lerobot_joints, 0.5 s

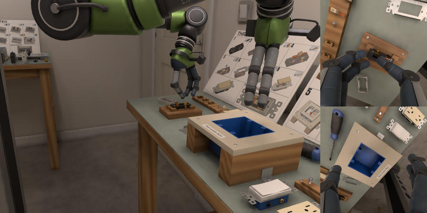R joints 29 0 110 37 -93 119, 461 -359 177, -1 0 -100, -77 -64 1, 126, tips 0 -75 146, 12 74 147, -12 74 147. L joints -23 14 75 28 -111 46, 477 0 71, 12 -6 -99, -94 -34 -9, 16, tips 0 15 144, 12 -22 146, -12 -14 146. Torso joints 803. Base. Camera 80 -762 310, 35 88 -32, 93 -37 2
{"right_j1.pos": 29.3, "right_j2.pos": 0.3, "right_j3.pos": 109.8, "right_j4.pos": 36.9, "right_j5.pos": -93.3, "right_j6.pos": 118.6, "right_grip.pos": 100, "right_thumb_x.pos": 0.0, "right_thumb_y.pos": -74.9, "right_thumb_z.pos": 145.6, "right_index_x.pos": 11.5, "right_index_y.pos": 73.7, "right_index_z.pos": 146.7, "right_middle_x.pos": -11.5, "right_middle_y.pos": 73.7, "right_middle_z.pos": 146.7, "left_j1.pos": -22.7, "left_j2.pos": 14.2, "left_j3.pos": 75.4, "left_j4.pos": 28.3, "left_j5.pos": -111.1, "left_j6.pos": 45.5, "left_grip.pos": 13, "left_thumb_x.pos": 0.0, "left_thumb_y.pos": 14.9, "left_thumb_z.pos": 144.4, "left_index_x.pos": 11.5, "left_index_y.pos": -22.4, "left_index_z.pos": 145.8, "left_middle_x.pos": -11.5, "left_middle_y.pos": -14.5, "left_middle_z.pos": 146.0, "t1.pos": 802.7, "forward.pos": 0.0, "left.pos": 0.0, "turn_left.pos": 0.0}

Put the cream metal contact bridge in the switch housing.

{"right_j1.pos": 29.3, "right_j2.pos": 0.3, "right_j3.pos": 109.8, "right_j4.pos": 36.9, "right_j5.pos": -93.3, "right_j6.pos": 118.6, "right_grip.pos": 100, "right_thumb_x.pos": 0.0, "right_thumb_y.pos": -74.8, "right_thumb_z.pos": 145.6, "right_index_x.pos": 11.5, "right_index_y.pos": 73.6, "right_index_z.pos": 146.8, "right_middle_x.pos": -11.5, "right_middle_y.pos": 73.6, "right_middle_z.pos": 146.8, "left_j1.pos": -24.7, "left_j2.pos": 16.5, "left_j3.pos": 72.5, "left_j4.pos": 6.0, "left_j5.pos": -107.1, "left_j6.pos": -6.4, "left_grip.pos": 14, "left_thumb_x.pos": 0.0, "left_thumb_y.pos": 18.4, "left_thumb_z.pos": 145.4, "left_index_x.pos": 11.5, "left_index_y.pos": -16.8, "left_index_z.pos": 146.4, "left_middle_x.pos": -11.5, "left_middle_y.pos": -17.3, "left_middle_z.pos": 146.4, "t1.pos": 802.7, "forward.pos": -0.2, "left.pos": -0.1, "turn_left.pos": 0.0}
